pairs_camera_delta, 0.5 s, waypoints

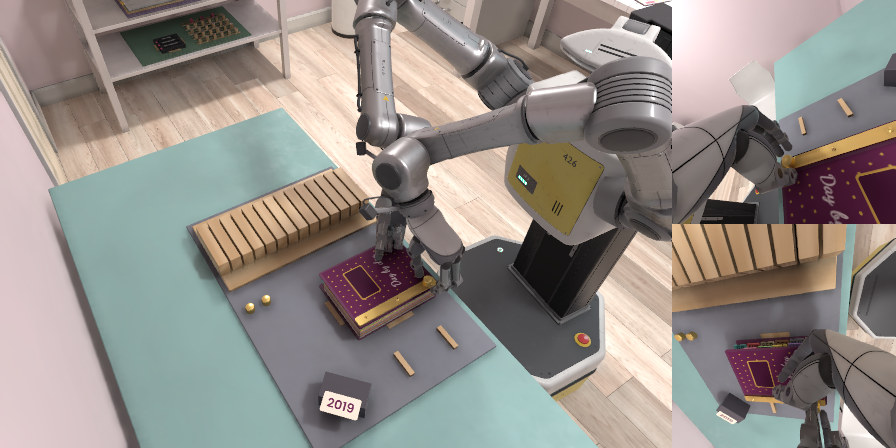R 85 52 985, -22 84 -50, 4 52 85, 0, tips 17 39 134, 17 63 135, 6 47 80, -11 43 71. L 174 103 960, -1 66 75, -73 -52 45, 26, tips 15 -29 134, 25 -72 135, 7 -72 135, -11 -43 71. Base. Camera 853, 1 -67 -75

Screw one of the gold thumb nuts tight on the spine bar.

R: position x=-1 y=+1 z=+3 rotation rx=-0.4 ry=-0.2 rz=+0.2 grip=+2 thumb thumb_x=+0 thumb_y=+0 thumb_z=+0 index index_x=+0 index_y=+0 index_z=+0 middle middle_x=+0 middle_y=+4 middle_z=+4 ring ring_x=+0 ring_y=+0 ring_z=+0 | L: position x=+0 y=+0 z=+0 rotation rx=+0.0 ry=+0.1 rz=+0.0 grip=-15 thumb thumb_x=+1 thumb_y=-6 thumb_z=+0 index index_x=+0 index_y=+9 index_z=+0 middle middle_x=+0 middle_y=+9 middle_z=+0 ring ring_x=+0 ring_y=+0 ring_z=-1 | base forward=+0 left=+0 turn_left=+0.0
